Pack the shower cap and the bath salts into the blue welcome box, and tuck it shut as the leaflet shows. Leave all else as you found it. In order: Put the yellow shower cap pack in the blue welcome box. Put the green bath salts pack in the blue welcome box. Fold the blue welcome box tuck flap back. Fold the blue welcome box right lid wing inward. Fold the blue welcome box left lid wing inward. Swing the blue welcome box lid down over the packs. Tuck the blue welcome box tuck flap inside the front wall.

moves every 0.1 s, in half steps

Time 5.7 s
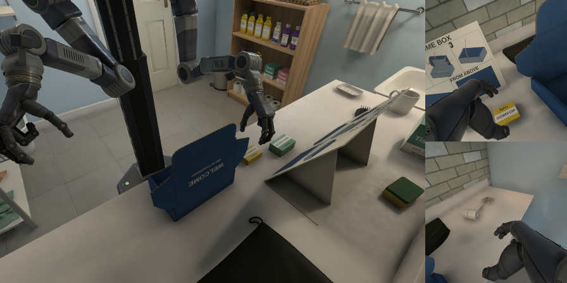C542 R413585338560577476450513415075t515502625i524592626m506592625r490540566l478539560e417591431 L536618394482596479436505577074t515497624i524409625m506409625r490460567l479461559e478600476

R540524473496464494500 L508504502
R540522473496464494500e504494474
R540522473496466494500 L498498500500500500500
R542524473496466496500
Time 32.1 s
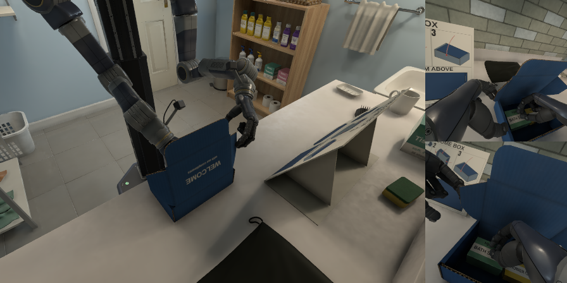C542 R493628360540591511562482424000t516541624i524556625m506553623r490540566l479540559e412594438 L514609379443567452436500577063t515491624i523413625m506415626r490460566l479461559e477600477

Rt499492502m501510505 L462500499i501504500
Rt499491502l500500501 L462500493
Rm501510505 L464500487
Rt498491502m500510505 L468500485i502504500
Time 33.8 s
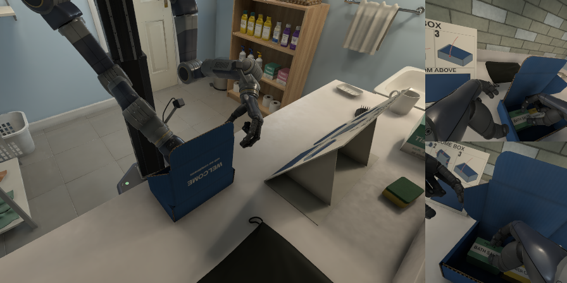C542 R492626361539591511563483424029t513524625i524564625m507572628r490540566l479539560e412594438 L519609381442566452437502578071t515496624i524410625m506410626r490460566l479461559e478600476

R486420510494500500500t499487499m500506498e506498512 L487504554488510496500m500496500
R480408508490500498500t502502499m500495498e508496510 L467506553484510496500
R476404506486502498500t503508500 L455508549482512496500
R476404504484504500500t502508500m500495499 L453512543482512496500
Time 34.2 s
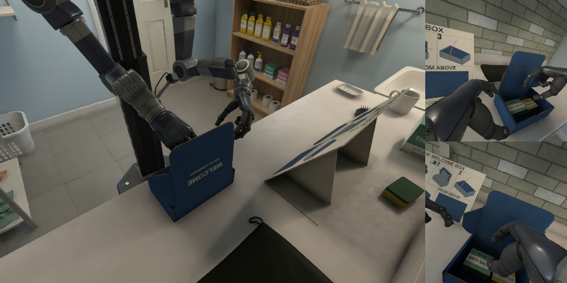C542 R489608362540592504562476425035t514520624i524569625m506571626r490540566l479539560e412594440 L513610391441563449443512581076t515499624i524408625m506408626r490460566l479461559e472601486

R478404500484502500500 L453516531484510498500
R480404496484502498500 L454520519488510498500
R484410484484502498500 L452524505490508498500
R492414474484502500500e546474485 L450528495490506498500
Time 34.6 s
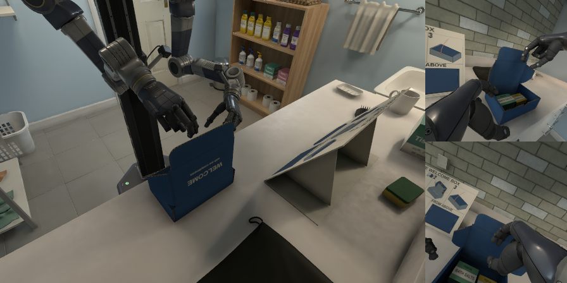C542 R485585359541591490560465428029t515525624i524569625m506569625r490540566l479539560e416592439 L502615395439559447450522583076t515499624i524408625m506408626r490460566l479461559e465601495

R499420460484502500500e556464477 L454528491492506498500
R507428448486502500500 L460528491494506498500
R515448446490502500500 L474526494
R521470450494502498500 L486526496498500500500
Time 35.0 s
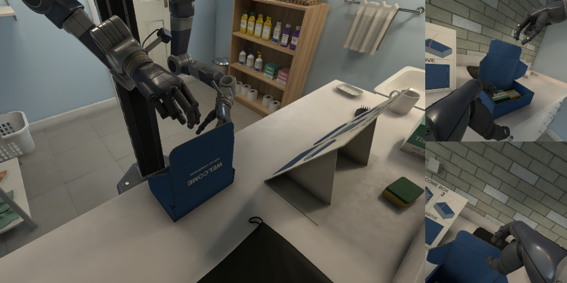C542 R487572349541590482559460430029t515525624i524569625m506569625r490540566l479539560e428584433 L495620393438558447453526584076t515499624i524408625m506408626r490460566l479461559e464600499

R523492458 L492524498498500500500
R521510466 L494522502
R514522480498500500500 L498514502
R506528492 L498510502
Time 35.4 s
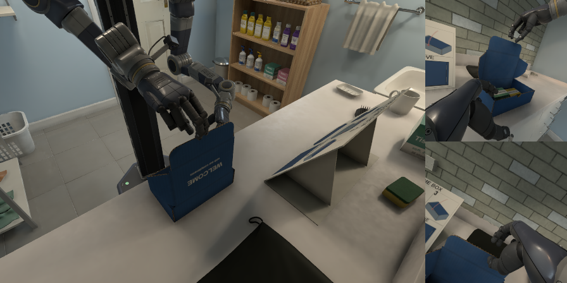C542 R492574341541589481558458430029t515525624i524569625m506569625r490540566l479539560e430581428 L495624393438557446453528584077t515499624i524408625m508406625r490460566l479461559e464600499

R502532498
R500532498 Lm497502500
R498520500
Lm496502500
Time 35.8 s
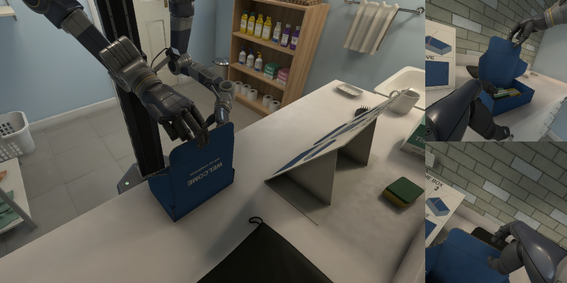C542 R492580341541589481558458430029t515525624i524569625m506569625r490540566l479539560e428583429 L495624393438556446453528583077t515499624i524408625m508407625r490460566l479461559e464600499

hold
Lm496502501
Lm496503501
Lm496503501
Rt500503500i500495500m500495500
Lm495503501
Rt500503500i500495500m500495500
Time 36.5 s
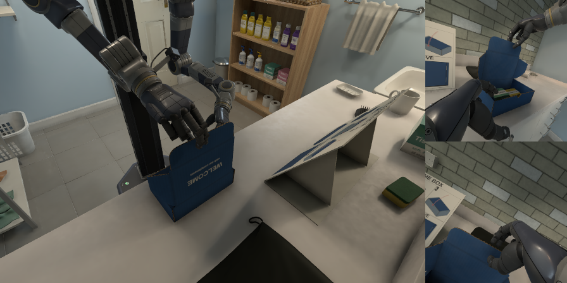C542 R492580341541589480558458430024t515527624i524565626m506566625r490540566l479539560e428583429 L495624393438556446453529583077t515499624i524408625m507407625r490460566l479461559e464600499

Rt500504500i500494500m500495500 Lm495504500
Ri500495500m500495500 Lm496504500
Rt500504500i500494500m500495500
Rt500504500i500494500m500495500
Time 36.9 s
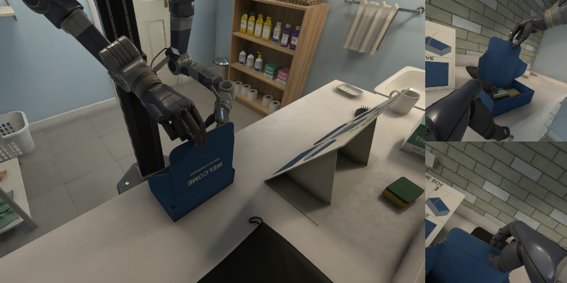C542 R492580341541589480558458430014t515530624i524559626m506560625r490540566l479539560e428583429 L495624393438556445453529583076t515499624i524408625m506407625r490460566l479461559e464600499

Rt500504500i500494500m500495500
Rt500504500i500494500m500495500
Rt500504500i500495500m500495500 L500510502m496504501
Rt500504500m500495500
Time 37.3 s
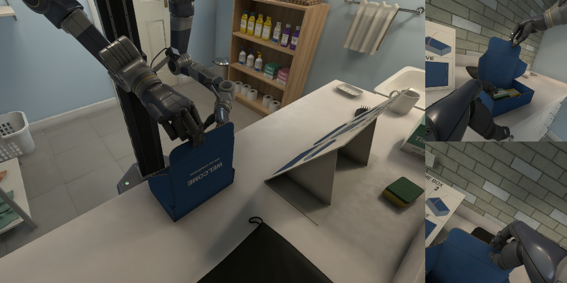C542 R492580341541589480558458430003t515535624i524553626m506554625r490540566l479539560e428583429 L495624393438556445453529583076t515499624i524408625m506407625r490460566l479461559e464600499

Rt500501500i499497499m500499500
Rt501511496i497492496m499496497r500500499l500500499
Rt502523490i496487494m499491494r500500497l501500497
Rt504531485i495483492m499487492
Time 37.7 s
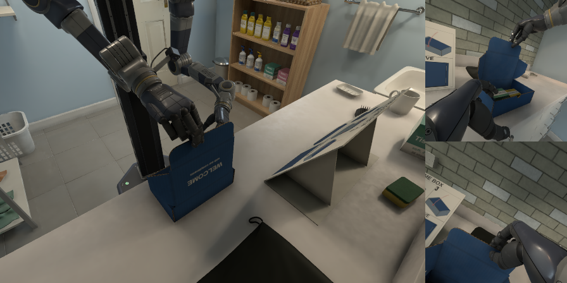C542 R492580341541589481558458430000t515537624i523551625m506551624r490540565l479539559e428583429 L495624393438556445453529583076t515499624i524408625m506408625r490460566l479461559e464600499

Rr500500497
R494500506492500494500r500500497l501500498
R484506518480502488500l500500498
R478510528472502484500r500500497l500500498
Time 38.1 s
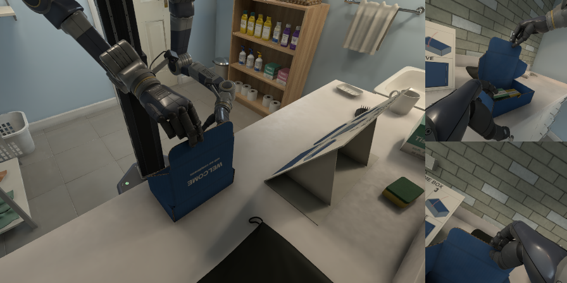C542 R491580342544586474556451433000t516538623i526551625m503550624r490540561l479539556e423587432 L495624393438556445453529583076t515499624i524408625m506408625r490460566l479461559e464600499

R478516528470504481500t503528486m502488493r500500497l500500498
R480520524470504479500
R484526522468504479500i493483492r500501498l500501498
R486530520468504481500
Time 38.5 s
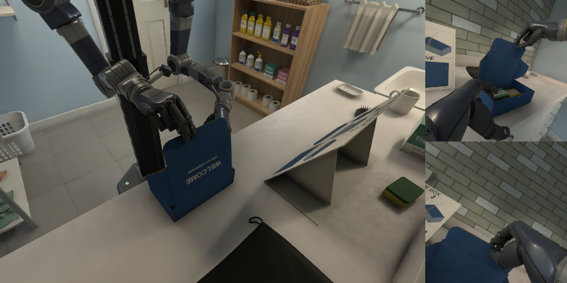C542 R487581347556569454544429445000t516539623i526551626m505551624r490540559l479540553e404597440 L495624393438556445453529583077t515499624i524408625m506407626r490460566l479461559e464600499

R486536518470502481500 Lm496504500
R488542514470502479500t502526488i494481491m499486492r499501499l500501498
R492546510470504481500
R494550508470506481500
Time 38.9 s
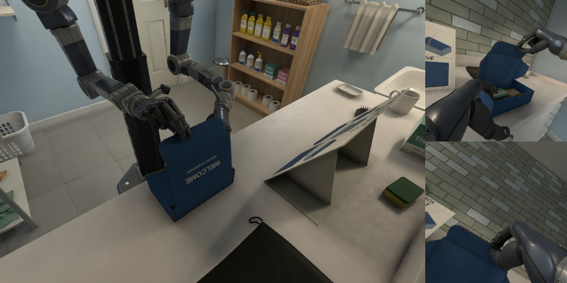C542 R484585351564547439530412464000t516541622i525552626m507552625r490541557l478541551e389600443 L494624393438556445453529583077t515499624i524408625m506406625r490460566l479461559e464600499

R496552506472504482500t501524489i494480491r500501499l500501499
R496554504472504482500 Lm497506500
R498550502472504480500
R500540500478504484500t502527487i496482491m497487493r500501499
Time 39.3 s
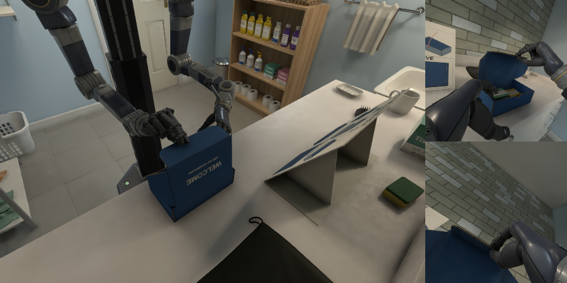C542 R483592352567520429513402484000t516538624i523550626m508551624r490542556l478542551e388601442 L495624393438556445453529583077t515499624i524408625m506407625r490460566l479461559e464600499

R500528498486502490500
R502512496502500502500
R504492490518498514500
R504478490528494522500i497484492
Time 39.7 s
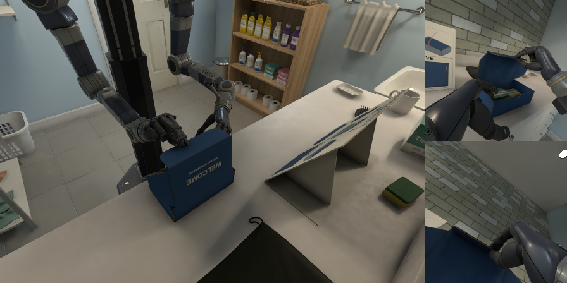C542 R483592352568519429512402486000t515538624i522550625m507551624r490543556l478542550e389600442 L495624393438556445453529583076t515499624i524408625m506407625r490460566l479461559e464600499

R504474490532494525500
R504476490532494523500
R504480492526494518500
R504482492522494514500t502529486i495485493
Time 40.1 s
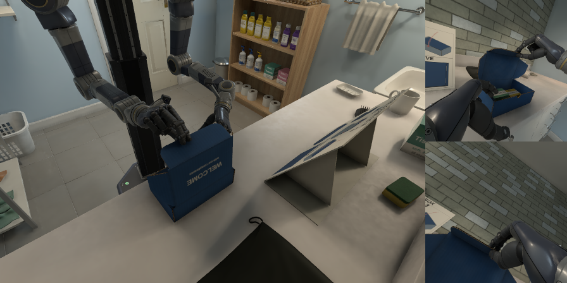C542 R484588351566544439528410466000t516538624i525550625m507550624r490543556l478542550e386601441 L495624393438556445453529583076t515499624i524408625m506408625r490460566l479461559e464600499

R502488494516496510500
Lm497505501
Ri499483492
R498500498
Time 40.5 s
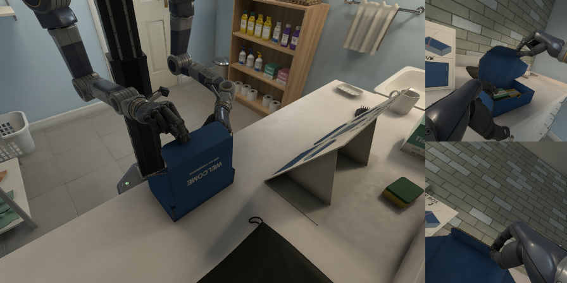C542 R485586350565551444533414461000t515538624i519550625m507550624r490543556l478542550e386601439 L495624393438556445453529583076t515499624i524408625m506408625r490460566l479461559e464600499

hold
Rt502528486i497485493
Rt501527487m498489493
R500500498506498502500t500514495i498493497m499495497 L498510502
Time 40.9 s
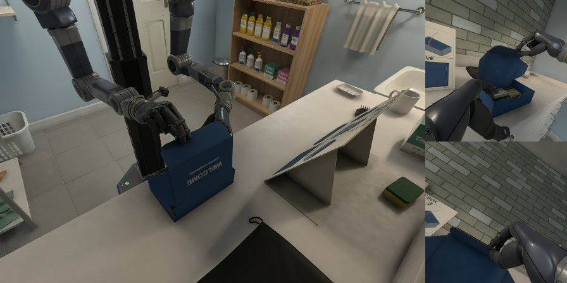C542 R484586350565551443533414461000t517537624i527549625m506550624r490543556l478542550e386601439 L495624393438556445453529583076t515499624i524408625m506408625r490460566l479461559e464600499

R504498496516494506500t499501500i496501500m501501500 L498506502
R504496494522492510500t499499500i496503501m501502501 L498496502
R504496494522492510500t499498500i498503500m501503500 L500480502504502500500
R502496494520492508500t499497500i499504500m500503500 L506466502498504494500m498504500
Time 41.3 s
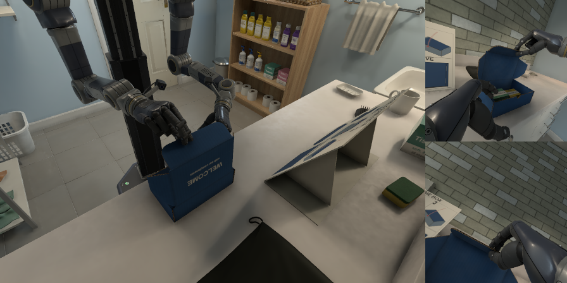C542 R485586349564562454540423451002t516535624i523552626m507553624r490543556l478542550e388601434 L495622393438557447453528584074t515499624i524408625m504411626r490460566l479461559e464600499

R498492496520492508500t499492500i500511500m501511500r500499502l500499502 L516458502492510486500m501499499
R482484502516494506500t499484500i501521499m500519500r500499503l500499503 L524458502488514480500m503496499
R462476505512496502500t500483500i500519499m499524499r500498507l501498506 L530458501484516474500
R450478495516496502500t500489500i500515500m499515501r500499506l501499503 L530460499485518472500m502497500
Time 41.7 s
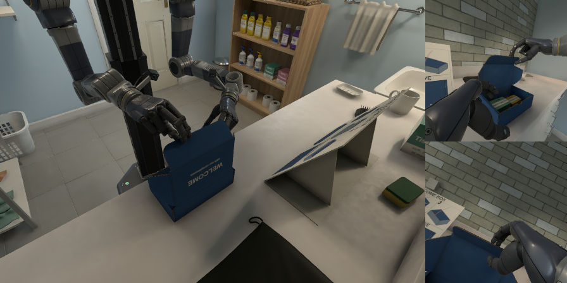C542 R483584349563569465546431444027t515525624i523567625m507567624r490542558l478541553e390600432 L499615393441561447464538585075t515499624i524408625m505410625r490460566l479461559e466601494

R448484479524494502500t500495500i500506500m499506501l501498504 L528462495485518472500
R449490465532492501500r500500502l501498503e533490469 L530464489482518474500
R451496461536492501500r500500502 L532464479480518474500
R455506461536492503500r500500502l500500502 L533464469481516472500
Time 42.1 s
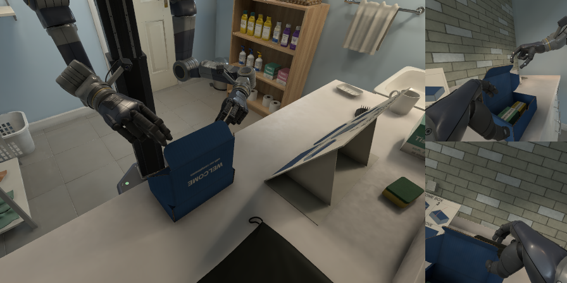C542 R472582344563575482549443434045t515517624i523576625m506577625r490540564l479538558e395598426 L506607391447566447485555582076t515499624i524408625m506408625r490460566l479461559e473601484

R453516461536492503500r500500502 L531464461481514472500
R455526463536490503500 L531464457478514474500
R457534463536490503500 L531464455478514474500e541482437
R459540465536492503500 L531466453479514472500
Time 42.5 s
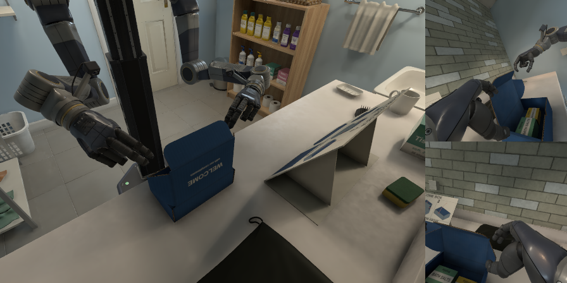C542 R461587335562578511556467424045t515517624i523576625m506577625r490540566l479539559e400594414 L515598380456568441510569572076t515499624i524408625m506408625r490460566l479461559e483598471

R463544467536492503500 L529466451479514472500
R474550476534492501500 L525472462484510478500
R488556490532492501500 L512482476490506488500
R500560502528494503500 L498494484494504494500
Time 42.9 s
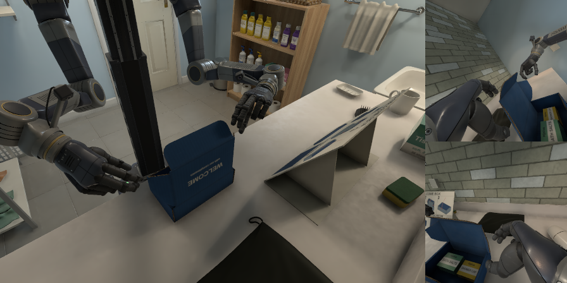C542 R456598330560572535561488422045t515517624i523576625m506577625r490540566l479539559e401590405 L520593371461567436527574561076t515499624i524408625m506408625r490460566l479461559e490593462

R508560508524496502500 L484500486
R514546512518496502500 L474502484
R518526514510498502500 L472502482
R522512518 L474502482
